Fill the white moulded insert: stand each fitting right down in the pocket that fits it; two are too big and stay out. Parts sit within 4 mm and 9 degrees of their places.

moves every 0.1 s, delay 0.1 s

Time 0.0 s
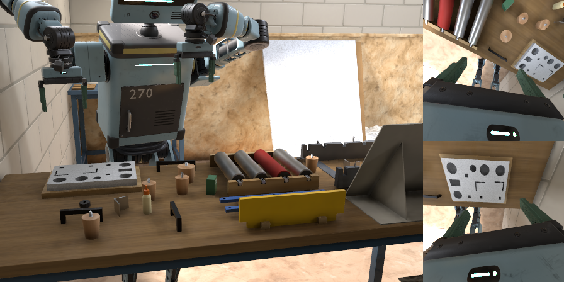C516 R385572575501600500411500454110e332484622 L486552600499600500411499454110e541514652

hold
B500501500
B502503500
B504506500
B505509500
B506512500
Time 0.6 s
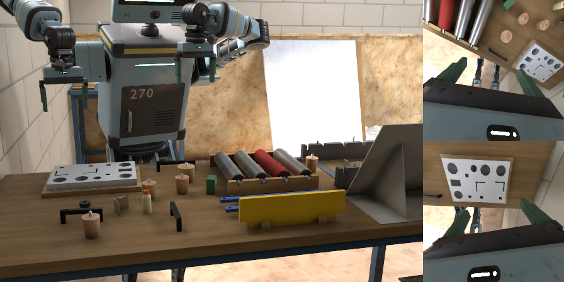C516 R386572575501600500411500454110e333484621 L487552600500600500411499454110e542514652

B508515500
B510518500
B511521500
B512523500
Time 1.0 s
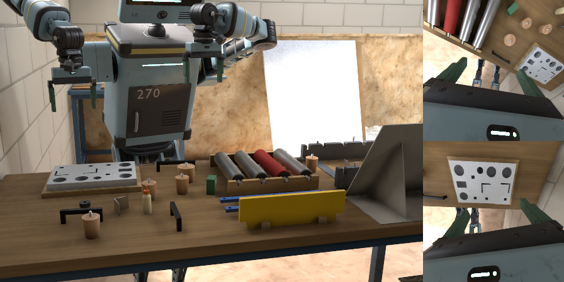C516 R394572575501600500411501454110e340484621 L494552600500600500411499454110e549514652

B514526500
B515528500
B516530500
B517532500
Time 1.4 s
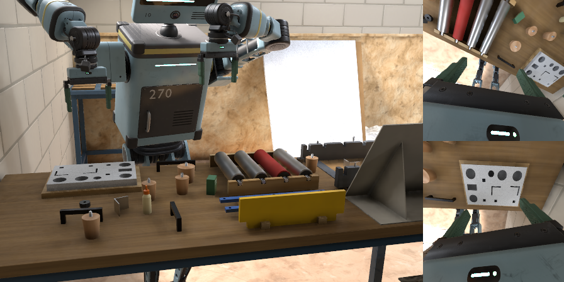C516 R406572575501600500411500454110e353484621 L507552600500600500411499454110e562514652

B518534500
B519535500
B520536500
B521537500
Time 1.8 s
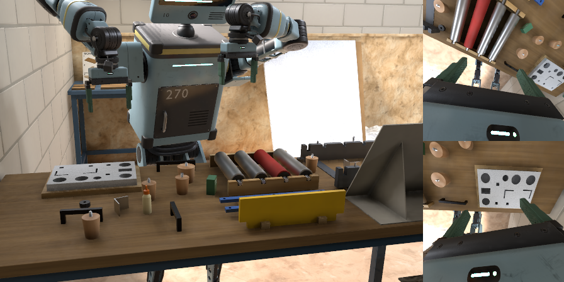C516 R423571575501600500411500454110e370484621 L524552599499600500411499454110e579514652

B521538500
B521539500
B521539500
B521539500
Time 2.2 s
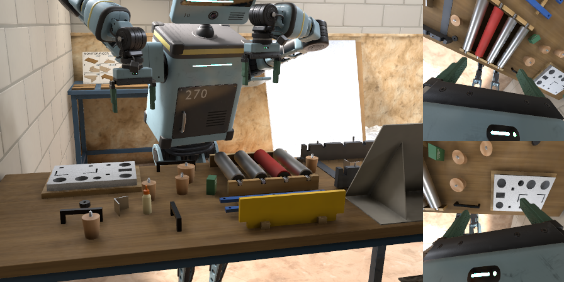C516 R442572574501600500411500454110e389484621 L543552599499600500411499454110e598514651

B521539500
B521539500
B520538500
B520538500
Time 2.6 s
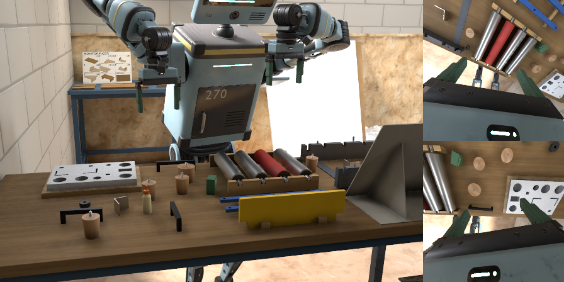C516 R461572574501600500411500454110e408484621 L562552599499600500411499454110e617514651

B520536500
B519535500
B518533500
B517532500
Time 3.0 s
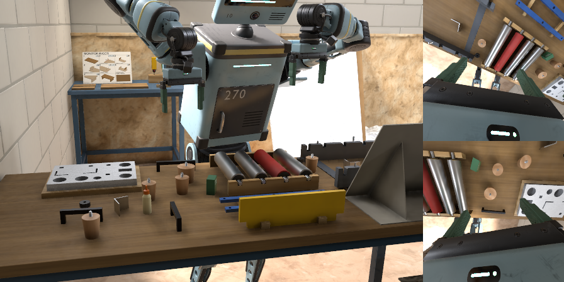C516 R480571574501600500411500454110e426484620 L581552598499600500411499454110e635514651

B516529500
B515527500
B513525500
B512523500
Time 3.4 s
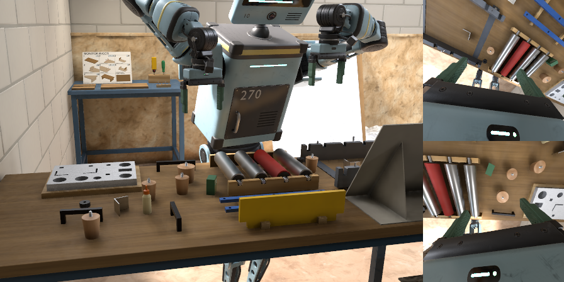C516 R495571574501600500411500454110e441484620 L596552598499600500411499454110e650514651

B511521500
B510518500
B508515500
B506512500
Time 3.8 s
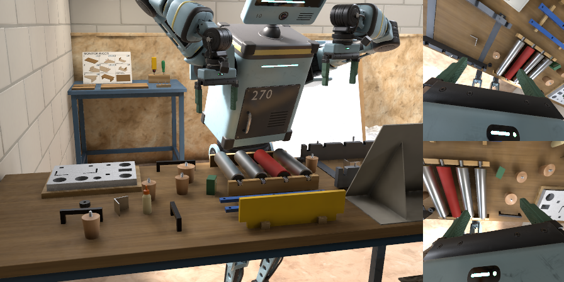C516 R505571574501600500411500454110e452484620 L606552598499600500411499454110e661514651

B505509500
B503506500
hold
hold
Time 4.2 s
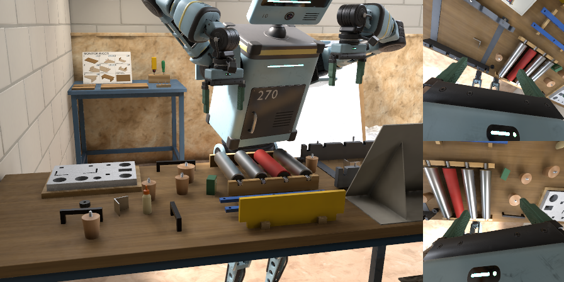C516 R510571574501600500411500454110e456484620 L611552598499600500411499454110e666514651

hold
hold
hold
hold
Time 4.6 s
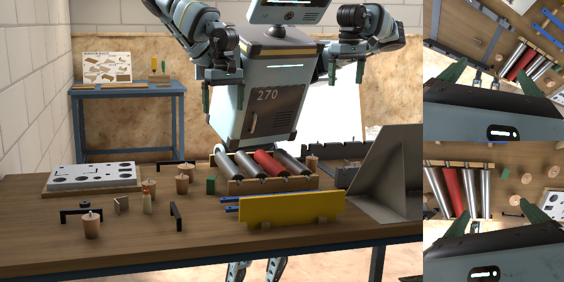C516 R510572574501600500411500454110e456484620 L610552598499600500411499454110e665514651

hold
R498501500
R495502501501501500500e492507499
R493503502e486513499
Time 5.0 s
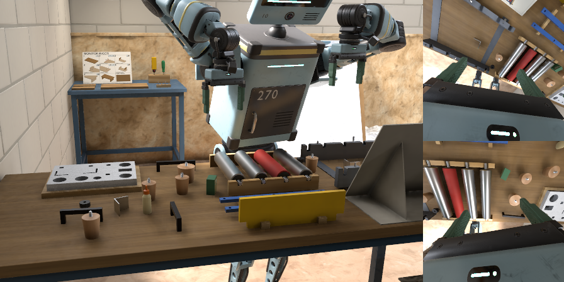C516 R510572574501600500411500454110e456484620 L611552598499600500411499454110e666514651

R491504502501501499500e482516499
R489506502502501499500e480520498
R488507502502501500500e478525497
R488510503502501500500e477530495
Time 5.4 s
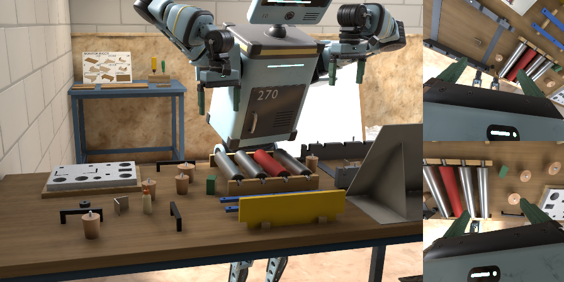C516 R506573575502600502411502455110e449491620 L611552598499600499411499454110e665514651

R489511502502501500500e477534495
R490513502e478538494
R491515502501501500500e480542493
R494514501501500500500e483544491
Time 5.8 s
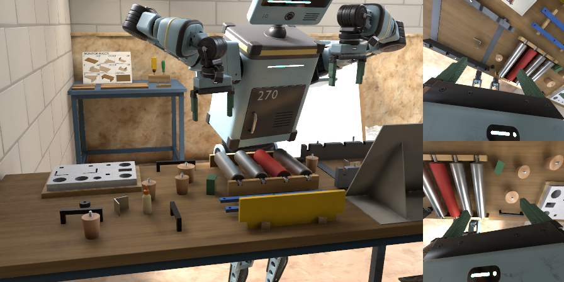C516 R501579576502600505410504456110e439506617 L611552598499600500411499454110e666515650

R497516501e488548487
R501516499e492546487
R504515498499500501500e496546486
R506514498499499501500e501544485
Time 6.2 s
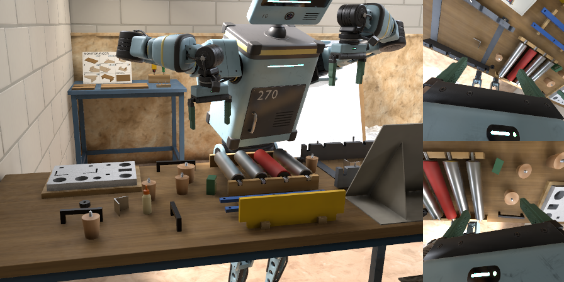C516 R500585576502600506410505456110e433526613 L611552598499600500411499454110e666514651

R508513498499499501500e503543484
R510512497498499501500
R511509496497499501500
R511508497
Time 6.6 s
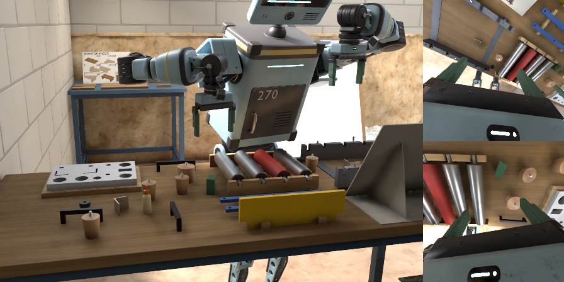C516 R504591575501600504411503455110e434545606 L611552598499600500411499454110e666514651

R511505498498499500500
R509504498498499500500
R507503498
R505502499499500501500
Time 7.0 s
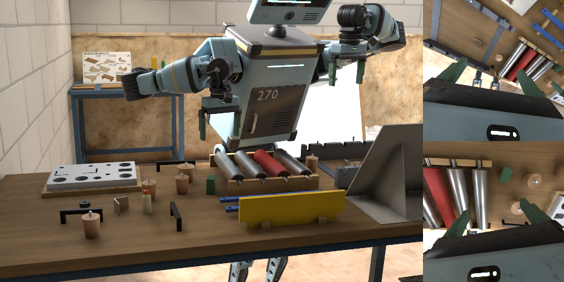C516 R508593574500600501411501454110e438556602 L611552598499600500411499454110e666514651

R503501499
hold
hold
R509501503500500499460e507506494 L510500502
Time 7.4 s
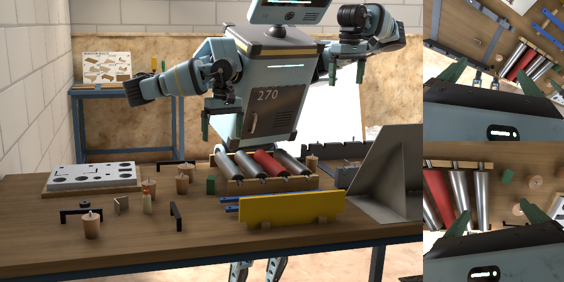C516 R510594574500600500411500454110e440559600 L611552598499600500411499454110e666514651

R521503507500501499460e516514486 L523500504
R535505512500501500460e528519476 L539500506
R546507516500502500460e538518469 L551500508
R553509518499503500460e546512466 L559501510e529501532
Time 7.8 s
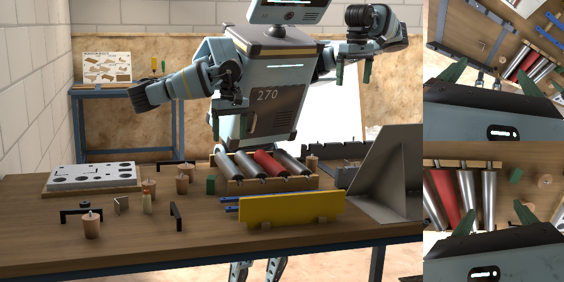C516 R518595577500600500411501455077e447564594 L620552600499600499411499454110e671516655

R559509520499503500466e553505464 L563500511e527498536
R560509521500503500500e556496466 L562499511e523502533
R560510521500503499500e557490470 L558501511501500499500e520507527
R560510521500504499500e559484474 L549501509e514507521
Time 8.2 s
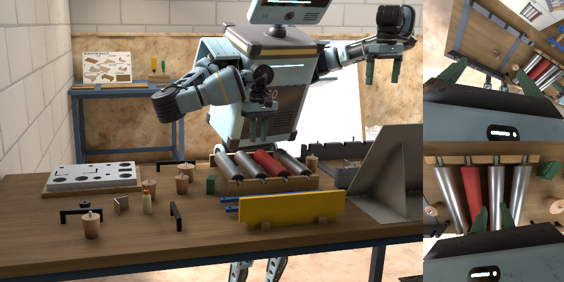C516 R543599586500600500409500459029e470567579 L646552604499600499411499454110e683517670

R559509521501504499500e561482480 L539499507e510505516
R560509521501504499500e564484486 L528499505e507503512
R559510521500504499500e564494494 L518500503
R560510522500504499500e565503501 L509500501
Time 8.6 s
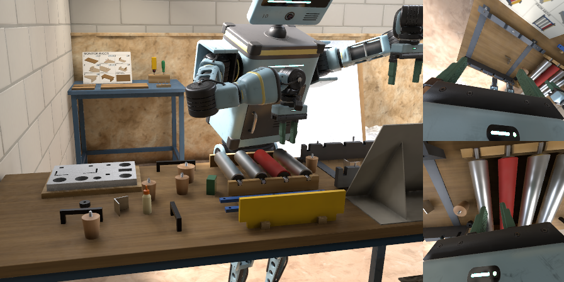C516 R568603595500600500407500464029e497560570 L664552608500600500411500454110e688519678

R560510522501504499500
R560511522501504499500
R560511522501504499500
R557511521501503499500 L500500500
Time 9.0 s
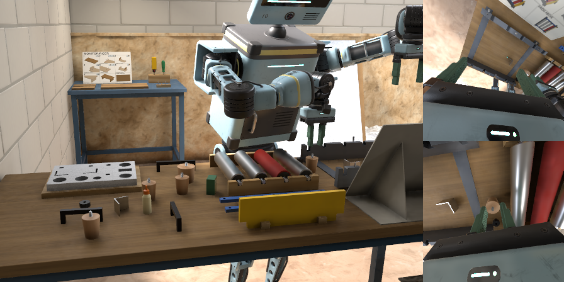C516 R594608604499600500405499470029e525561573 L667552608500600500411500454110e689519678

R552513519501502499500
R542516515500502499500
R531518511e526505517
R518516506
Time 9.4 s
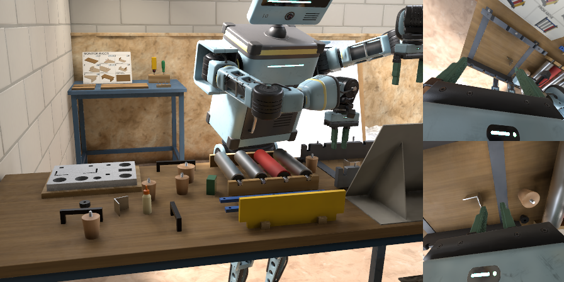C516 R617614613499600499404499474029e546564582 L667552608500600500411500454110e689519678

R508514502
R502509501501500499500
hold
R500500500
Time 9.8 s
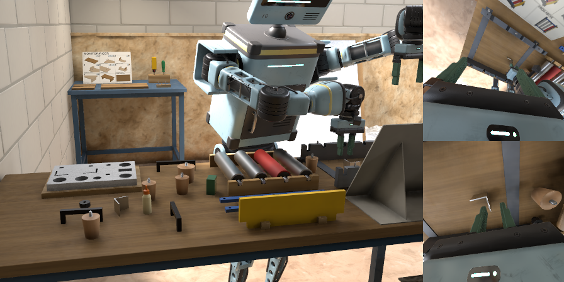C516 R622619614500600499403500474029e550566586 L667552608500600500411500454110e689519678

hold
hold
R504503503
R508506506500499500500
R507512506
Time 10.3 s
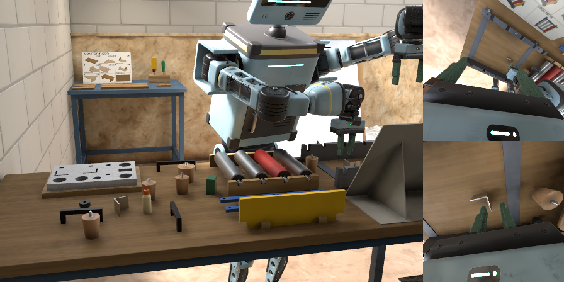C516 R622620615500600500403500474029e551566586 L666552608500600500411500454110e689519678

R503517502
R501516501
R500511500
R500506500
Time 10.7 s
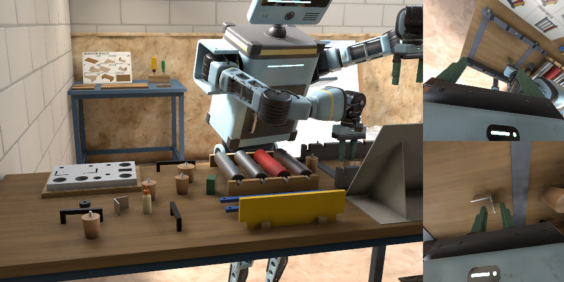C516 R624626616500600500404500473029e552570588 L667552608500600500411500454110e689519678

hold
hold
R500500500500500500471
hold
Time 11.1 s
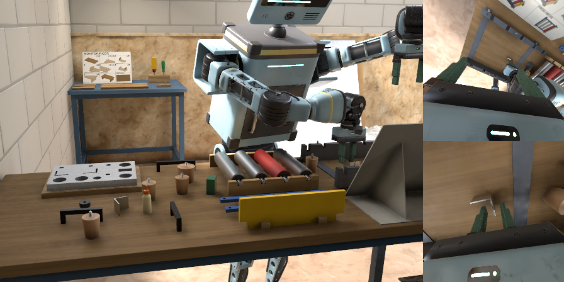C516 R624627616500600500404500473029e552570588 L667552608500600500411500454110e689519678

hold
hold
hold
hold
R500489500
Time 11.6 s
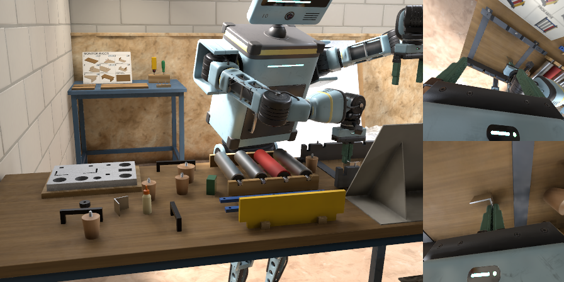C516 R624627616500600500404500473002e552570588 L667552608500600500411500454110e689519678

R498478499
R492466496500499500500e495481490
R483460492500498500500
R469463483500496500500
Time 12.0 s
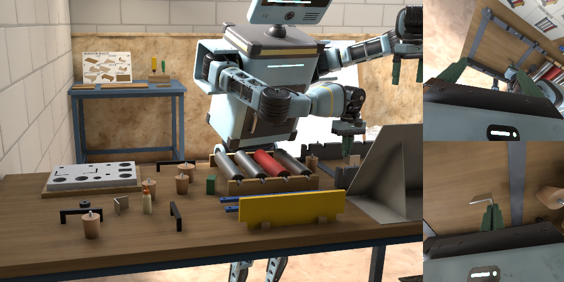C516 R623619616501600500404500472002e551566586 L667552608500600500411500454110e689519678

R456473476500493500500
R447484471500492501500
R443493469500491501500e442495477
R442499470500490501500e438496481
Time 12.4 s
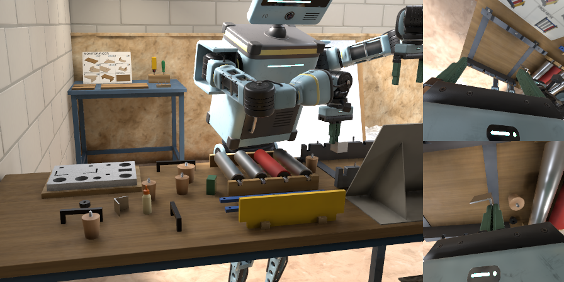C516 R606606606501600499407501464002e535561576 L667552608500600500411500454110e689519678

R442500470500489501500e436497487
R441501472501488501500e434498492
R440501473501488501500e433496498
R439502474500488501500e432495504
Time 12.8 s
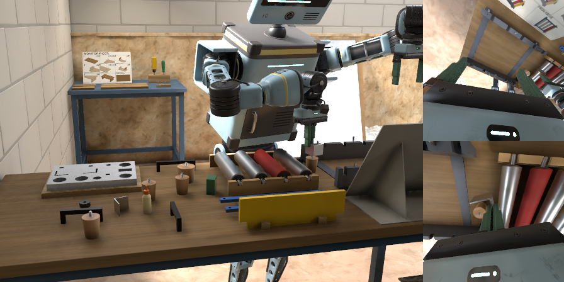C516 R581606593501600500414501449002e507559570 L667552608500600500411500454110e689519678

R440500477500487501500e433493510
R439501479500486501500e434493516
R439501480500486501500e435491522
R438501482500486500500
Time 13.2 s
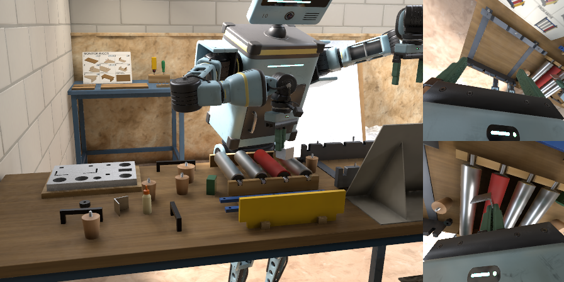C516 R554606583501600500426500433002e477557574 L667552608500600500411500454110e689519678

R438500483500486500500
R438500485500486501500
R437500486500485501500
R437500488500485500500
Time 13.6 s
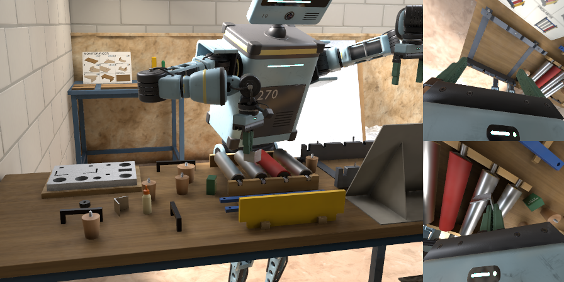C516 R527606575501600500441500419002e450552588 L666552608500600500411500454110e689519678

R437500490500485500500
R437500492500485501500
R437500493500485501500
R436500494500486500500e479486545
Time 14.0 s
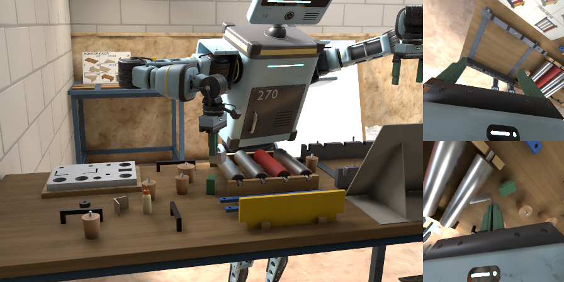C516 R499606570501600500461500408002e432544609 L666552608500600500411500454110e689519678

R436500496501486500500e483489543
R436500497500486500500e487489540
R437501499500486500500e491491535
R437500500500487500500
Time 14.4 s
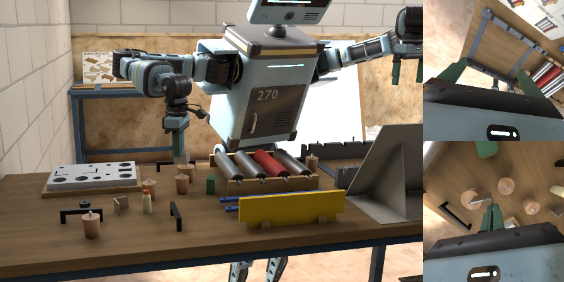C516 R471607568501600500481500402002e424539628 L667552608500600500411500454110e689519678

R437501503500487500500
R437500505500488500500
R436500506500489500500e498496521
R437500506499489500500e498501518
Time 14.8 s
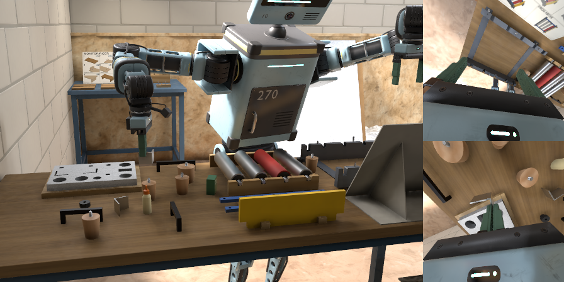C516 R443607569501600500500500400002e422535641 L667552608500600500411500454110e689519678

R438501507499490500500e499502513
R441503507500492501500e499503506
R445505507500493500500
R455508505500494500500
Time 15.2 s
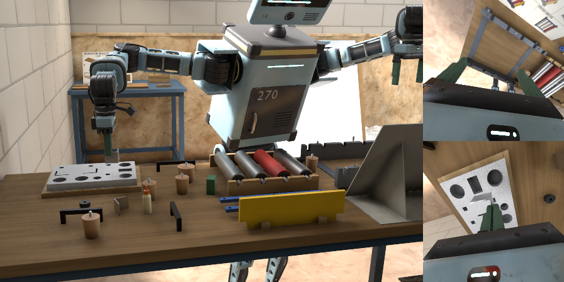C516 R415608572501600500514500401002e421536647 L667552608500600500411500454110e689519678

R467513504500495501500
R482514501
R493513500
R499508500
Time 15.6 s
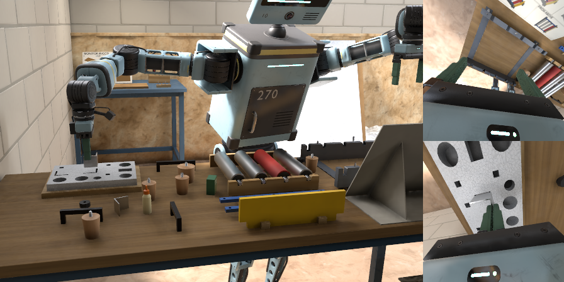C516 R400612574501600500521500402002e421537645 L666552608500600500411500454110e689519678

hold
R501500500
hold
hold
hold
